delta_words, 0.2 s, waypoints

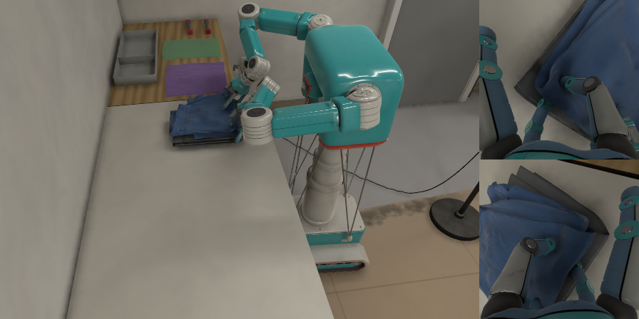R -49 884 1302, -59 80 10, 77 59 -25, 10, tips 0 -9 122, 87 0 115, 0 14 123, -89 0 114. L -23 890 1116, -59 80 -6, -80 -60 -10, 10, tips 0 12 123, 88 0 115, 0 -12 123, -88 0 115. Base. Camera 946, 0 69 72, 100 0 0

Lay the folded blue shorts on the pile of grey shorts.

R left 1 away 1 tipaway 0 open 6t500493501i508500493m500499500r497500498 L down 1 near 1 tipaway 0 open 5t500502501i508500495m500498501r487500489 B500500500
